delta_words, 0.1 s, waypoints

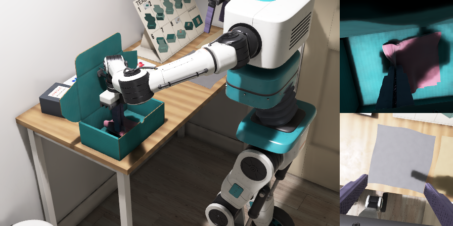R 184 869 1895, -15 98 10, 55 0 84, 116. L -184 1069 1450, 0 100 0, 54 0 84, 3. Base. Camera 1106, 0 57 82, 100 0 0

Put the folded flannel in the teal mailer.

R left 1 L left 6 down 6 near 8 tipaway 0 close 3 B500500500
